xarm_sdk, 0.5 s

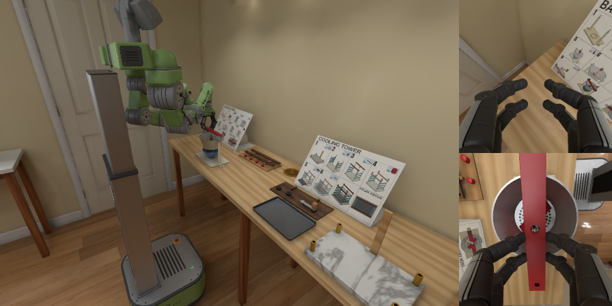R 473 203 214, 0 -1 -100, -100 1 0, 25, tips 19 -20 146, 18 21 146, -18 21 146, -18 -19 147. L 508 534 263, 47 45 -76, 69 -72 0, 24, tips 18 20 147, 18 -20 146, -18 -20 146, -18 20 147. Base. Camera -195 -1057 668, 51 76 -41, 83 -55 1
right.set_servo_cartesian([472.9, 202.7, 213.7, -179.9, -0.8, -90.5])
right.set_gripper_position(166)
right.move_thumb(18.8, -19.9, 146.0)
right.move_index(18.4, 20.7, 146.0)
right.move_middle(-18.4, 20.9, 146.4)
right.move_ring(-18.4, -19.5, 146.6)
left.set_servo_cartesian([508.0, 534.2, 263.5, 179.8, -40.9, 44.2])
left.set_gripper_position(164)
left.move_thumb(18.4, 20.4, 146.6)
left.move_index(18.4, -20.0, 146.4)
left.move_middle(-18.4, -19.7, 146.2)
left.move_ring(-18.4, 20.1, 146.7)
base.move(0.0, 0.0, 0.0)

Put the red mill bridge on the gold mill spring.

right.set_servo_cartesian([472.7, 204.2, 202.3, -179.4, -0.2, -90.2])
right.set_gripper_position(68)
right.move_thumb(18.8, -7.9, 141.6)
right.move_index(18.4, 2.2, 139.3)
right.move_middle(-18.4, 0.4, 138.5)
right.move_ring(-18.4, 0.8, 138.3)
left.set_servo_cartesian([508.2, 533.9, 263.9, 179.8, -40.9, 44.1])
left.set_gripper_position(167)
left.move_thumb(18.4, 20.3, 146.4)
left.move_index(18.4, -20.4, 146.5)
left.move_middle(-18.4, -20.0, 146.3)
left.move_ring(-18.4, 20.0, 146.5)
base.move(0.0, -0.2, 0.0)
